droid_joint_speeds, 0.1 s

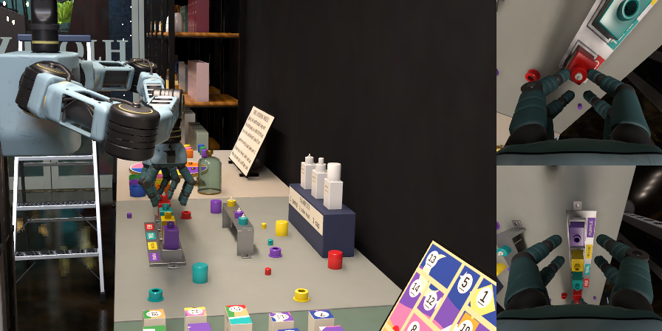R joints 71 54 -78 135 -101 95 78, 331 -149 150, 0 0 -100, -100 -2 0, 48, tips 19 -32 131, 19 32 131, -19 32 131, -19 -32 131. L joints 91 46 -110 132 -102 77 -58, 323 127 96, 0 3 -100, -82 -57 -1, 19, tips 19 17 131, 19 -19 132, -19 -15 131, -19 14 131. Torso joints 795. Base. Camera 238 -1669 523, 18 97 -19, 98 -18 2

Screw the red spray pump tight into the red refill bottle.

[0.00, 0.00, 0.01, 0.00, 0.01, 0.00, 0.00, 0.57, 0.000, 0.000, 0.000, 0.000, 0.000, 0.000, 0.000, 0.000, 0.000, 0.000, 0.000, 0.000, 0.18, -0.04, -0.16, -0.03, 0.05, -0.12, -1.36, 0.98, 0.000, -0.070, -0.042, 0.000, 0.094, -0.073, 0.000, 0.109, -0.074, 0.000, -0.098, -0.074, -0.003, 0.000, 0.000, 0.00]
